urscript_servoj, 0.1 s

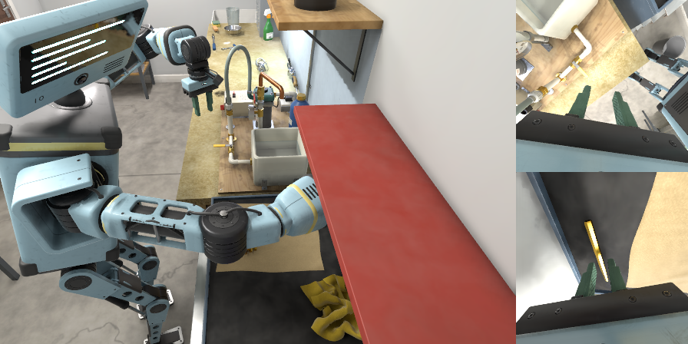R joints 107 43 -95 52 -77 70 -72, 661 -401 35, 26 20 -94, -95 23 -21, 22. L joints 129 28 -89 102 111 -97 -1, 429 98 210, 0 0 -100, -97 -25 0, 41. Torso joints 475. Base. Camera 201 -816 746, 32 67 -67, 90 -43 0
servoj([1.8639, 0.7545, -1.6501, 0.9014, -1.3454, 1.2146, -1.2496]) # right
rq_move(203) # right
servoj([2.2504, 0.4949, -1.5532, 1.7715, 1.9418, -1.6935, -0.0124]) # left
rq_move(161) # left
set_torso([0.475])
set_base([0.000, 0.000, 0.0000])

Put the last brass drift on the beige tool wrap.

servoj([1.8531, 0.7123, -1.6487, 0.8232, -1.3362, 1.2343, -1.2844]) # right
set_base([0.000, 0.000, 0.0002])
